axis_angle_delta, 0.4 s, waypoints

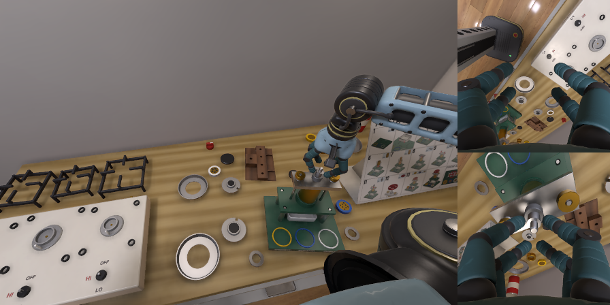R 312 -430 251, 6 -9 -99, 83 56 0, 20, tips 18 -18 131, 19 18 131, -19 11 129, -19 -11 129. L 303 240 424, 0 0 -100, 94 33 0, 49, tips 19 33 131, 19 -33 131, -19 -33 131, -19 33 131. Base. Head -29 46. Camera 123 -39 669, 61 -33 -72, -48 -88 0

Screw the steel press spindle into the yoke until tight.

right position: 0.5 0.4 0.0; rotation: 0.00 0.01 1.00 23.0; gripper: 2.1; thumb: 0.0 0.0 0.0; index: 0.0 0.0 0.0; middle: 0.0 0.8 0.3; ring: 0.0 -0.8 0.3
left position: 0.1 0.0 0.0; rotation: -0.03 0.08 1.00 0.7; gripper: 5.0; thumb: 0.0 0.0 0.0; index: 0.0 0.0 0.0; middle: 0.0 0.0 0.0; ring: 0.0 0.0 0.0
base: 0.0 0.0 0.0
head: 0.1 0.0
